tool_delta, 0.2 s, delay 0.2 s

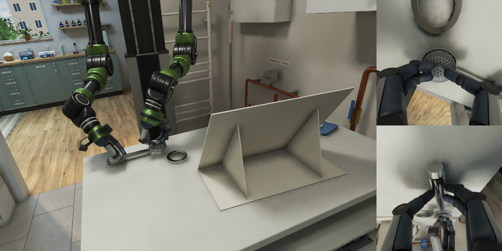R -286 457 740, 44 88 17, -37 1 93, 16, tips 0 -17 145, 12 17 146, -12 14 145. L -156 446 791, 3 100 3, -71 5 -70, 17, tips 0 17 128, 12 -17 130, -12 -17 130. Base. Camera 480, -3 43 90, 100 8 0

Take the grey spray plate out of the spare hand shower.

R500500500500500500485t500512496i500487495m500493498 L513471457500500499496t500498499i500502500m500502499 B500500500
